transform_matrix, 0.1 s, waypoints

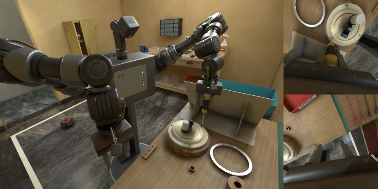R 490 -271 248, 0 0 -100, 0 -100 0, 56. L 463 238 228, 0 0 -100, -89 -46 0, 29. Base. Camera 787 -345 634, -75 46 -48, 56 83 -7
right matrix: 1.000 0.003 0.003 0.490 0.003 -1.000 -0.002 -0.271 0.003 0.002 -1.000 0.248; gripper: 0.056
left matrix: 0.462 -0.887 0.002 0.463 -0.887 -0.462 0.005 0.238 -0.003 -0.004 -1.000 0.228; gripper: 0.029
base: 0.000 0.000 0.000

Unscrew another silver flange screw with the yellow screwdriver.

right matrix: 1.000 0.003 0.003 0.490 0.003 -1.000 -0.002 -0.270 0.003 0.002 -1.000 0.247
left matrix: 0.741 -0.672 0.001 0.463 -0.672 -0.741 0.005 0.238 -0.002 -0.004 -1.000 0.224; gripper: 0.000
